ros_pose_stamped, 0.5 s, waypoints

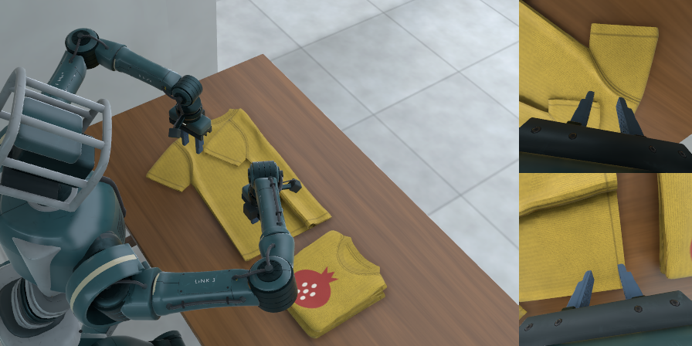R 452 -154 862, 1 0 -100, 0 -100 0, 42. L 444 173 866, 2 0 -100, -34 94 0, 40. Base. Camera -72 -831 2132, 38 50 -78, 83 -56 4
right_pose: {position: {x: 0.4521, y: -0.1538, z: 0.8617}, orientation: {x: 1.000, y: 0.001, z: 0.003, w: 0.001}}
right_gripper: {position: 0.0424}
left_pose: {position: {x: 0.4442, y: 0.1727, z: 0.8662}, orientation: {x: -0.171, y: 0.985, z: 0.000, w: 0.008}}
left_gripper: {position: 0.0396}
base: {forward: 0.0000, left: 0.0000, turn_left: 0.000}

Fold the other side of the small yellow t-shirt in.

right_pose: {position: {x: 0.4044, y: -0.1699, z: 0.8568}, orientation: {x: 1.000, y: 0.001, z: 0.002, w: 0.001}}
right_gripper: {position: 0.0394}
left_pose: {position: {x: 0.3467, y: 0.1636, z: 0.8590}, orientation: {x: -0.251, y: 0.968, z: 0.000, w: 0.004}}
base: {forward: 0.0000, left: 0.0002, turn_left: 0.000}
